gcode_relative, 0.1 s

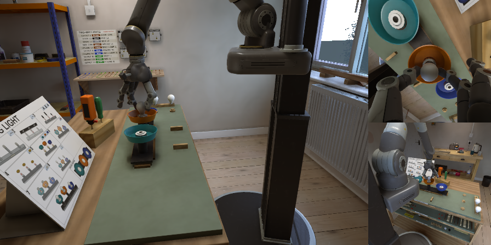R 516 164 187, 0 0 -100, 94 -34 0, 38, tips 0 -33 176, 30 96 176, 0 29 178, -30 97 176. Base. Camera 124 1091 476, 21 -91 -35, -98 -21 -3

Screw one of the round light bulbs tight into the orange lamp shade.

G91 G1 X0.0 Y0.0 Z0.0 A0.0 B-0.1 C-13.2 S23.1
